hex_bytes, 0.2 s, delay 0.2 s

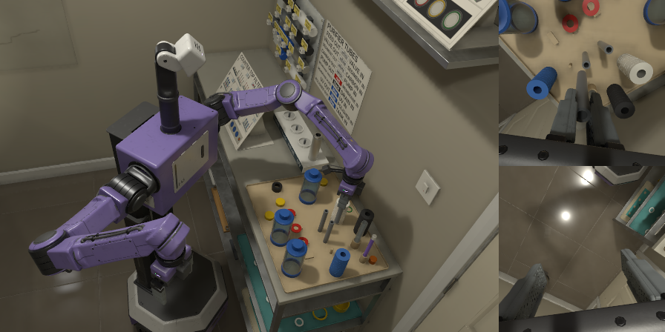R -121 966 520, 0 100 0, 51 0 86, 94. L 404 1102 918, 1 100 0, 49 0 87, 17. Base. Camera 1366, 5 72 70, 100 -7 0

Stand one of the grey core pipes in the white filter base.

8008008008008008000009A9A2478C80F7E982BFFF800800800
